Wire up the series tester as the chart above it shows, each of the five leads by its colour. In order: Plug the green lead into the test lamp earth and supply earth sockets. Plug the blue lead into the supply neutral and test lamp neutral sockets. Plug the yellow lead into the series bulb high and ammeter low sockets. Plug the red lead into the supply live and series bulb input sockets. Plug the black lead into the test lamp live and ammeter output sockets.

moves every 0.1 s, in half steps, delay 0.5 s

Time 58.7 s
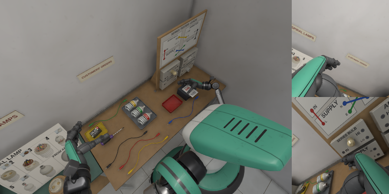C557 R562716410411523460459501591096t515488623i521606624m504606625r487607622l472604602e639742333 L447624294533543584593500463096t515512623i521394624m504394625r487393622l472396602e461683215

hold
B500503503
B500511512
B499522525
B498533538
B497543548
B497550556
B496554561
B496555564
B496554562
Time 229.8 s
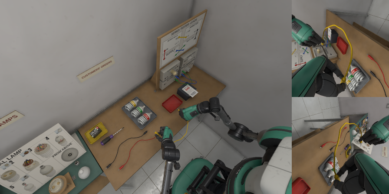C557 R552706358464569563427521435002t516533624i516555625m507545562r490543556l478542551e641726329 L514706322440569541429480432001t512465624i517443626m507455565r490457557l478459552e515709219

B540449449
B540450450
B538453452
B535456456
B531461462
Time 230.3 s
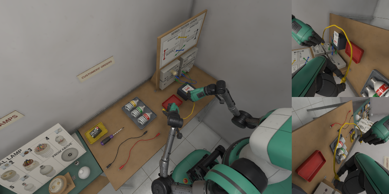C557 R574707394474569567418521447002t515533624i516555625m507545562r490543556l478542551e657726353 L530707364447569549420479443001t512465624i517443626m507455565r490457557l478459552e516709262

B526468468
B520476476
B513484483
B507493492
hold
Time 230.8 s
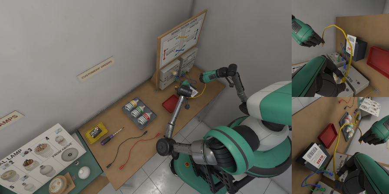C557 R603707429485569570411521460002t515533624i516555625m507545562r490543556l478542551e678725374 L555707406455569557412479457001t512465624i517443626m507455565r490457557l478459552e525709307

hold
hold
hold
hold
hold
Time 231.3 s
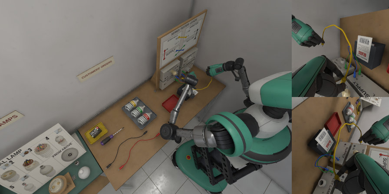C557 R613707439488569571409520465002t515533624i516555625m507545562r490543556l478542551e685725380 L565707419458569559410479461001t512465624i517443626m507455565r490457557l478459552e529709321

hold
hold
R499496508500498500500 L507502515500494500500
R498492522498494498500 L516508539502486502500
R498486546496488498500 L529516574502474502500
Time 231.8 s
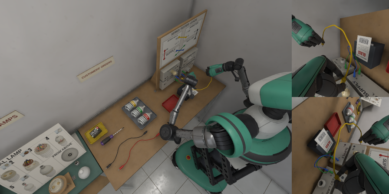C557 R613707439488569571409521465002t515533624i516555625m507545562r490543556l478542551e685725380 L564707418458569559410479461001t512465624i517443626m507455565r490457557l478459552e529709321

R496482567496484496500 L537524601502464502500t503491497i500508497
R495478581496480496500 L543524617504460504500t504489497i501510497
R494476587494478497500 L537522615504462504500t504488496i502511496m500500499r500500499l501499499
R494476583494478497500t502514495e471442557 L511514597504474504500t503487496i502513496
R493476575496480496500 L485506574504486502500t503485496i502514495m500500498
